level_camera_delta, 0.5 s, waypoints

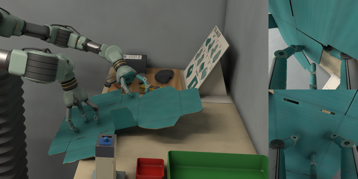R -160 692 1540, 38 93 -3, -88 37 31, 76, tips 0 -46 146, 40 24 147, -39 23 146. L 33 659 1764, 46 56 -69, -25 83 50, 66, tips 0 41 147, 35 -20 146, -36 -21 146. Base. Camera 707, 1 34 94, 100 -3 0

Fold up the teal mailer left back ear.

R505477500500501501502t500500500i501501500m500500500 L500493491500500500499t500500500i500500500m500500500 B500500500
